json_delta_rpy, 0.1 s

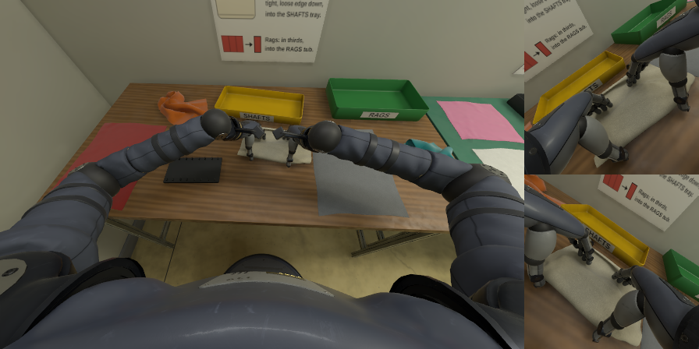R 524 -65 872, 4 20 -98, 100 7 6, 96, tips 15 -12 123, 21 105 124, 4 106 125, -13 106 122, -28 104 103. L 534 44 872, -1 -20 -98, -94 33 -6, 86, tips 14 3 124, 21 -97 126, 4 -98 125, -13 -98 122, -28 -97 106. Base. Head 3 58. Camera 119 3 1352, 53 3 -85, 5 -100 0

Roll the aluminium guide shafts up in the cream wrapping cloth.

{"right": {"position": {"x": 0.0, "y": 0.1, "z": -1.9}, "index": {"index_x": 0.7, "index_y": -1.2, "index_z": 0.3}, "middle": {"middle_x": -0.8, "middle_y": -1.6, "middle_z": 0.0}, "ring": {"ring_x": 0.0, "ring_y": -1.5, "ring_z": 0.0}}, "left": {"position": {"x": 0.2, "y": -0.4, "z": -1.8}, "little": {"little_x": 0.1, "little_y": 1.2, "little_z": 0.1}}}
